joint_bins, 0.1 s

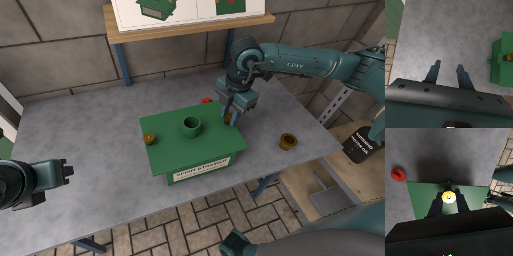R joints 45 65 -48 119 -106 98 148, 380 -298 117, 0 0 -100, -98 19 0, 29. L joints 98 44 -110 105 72 -47 -142, 540 131 153, 45 -29 -85, -53 -85 0, 40. Torso joints 409. Base. Camera 205 77 552, 41 -48 -78, -74 -68 3

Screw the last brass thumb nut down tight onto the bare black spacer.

128 128 128 128 128 128 128 105 128 128 128 128 128 128 128 93 128 128 128 128
